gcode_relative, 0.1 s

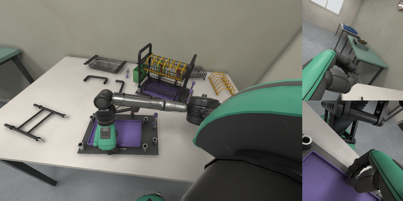R 374 -120 40, 20 -12 -97, -78 58 -23, 0, tips 16 39 124, 24 53 125, 7 52 125, -10 40 61, -20 38 55. L 505 298 306, 82 -43 -37, -52 -83 -19, 0, tips 16 -45 121, 24 -54 125, 6 -52 124, -9 -40 58, -21 -37 54. Base. Head -40 40. Camera 112 -55 555, 51 -49 -70, -64 -77 7

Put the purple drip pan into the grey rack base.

T1 G91 G1 X-0.1 Y0.1 Z-2.0 A0.3 B0.4 C0.5 S0.0
